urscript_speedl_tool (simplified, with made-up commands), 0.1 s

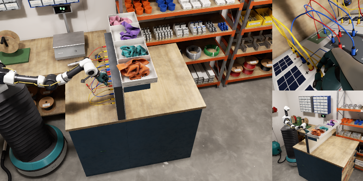R -253 1405 1356, 67 69 -28, -15 50 85, 1, tips 15 35 105, 18 57 108, 7 45 62, -10 43 56, -22 42 51. Base. Camera 1691, -2 73 68, 100 3 0

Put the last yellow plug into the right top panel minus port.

speedl(in_tool([0.002, -0.005, 0.017, 0.09, 0.09, 0.12]), a=5)
rq_move(255)
set_thumb([0.000, 0.000, 0.000])
set_index([0.000, 0.000, 0.000])
set_middle([0.000, 0.000, 0.000])
set_ring([0.000, 0.000, 0.000])
set_little([0.000, 0.000, 0.000])
set_base([0.000, 0.000, 0.00])
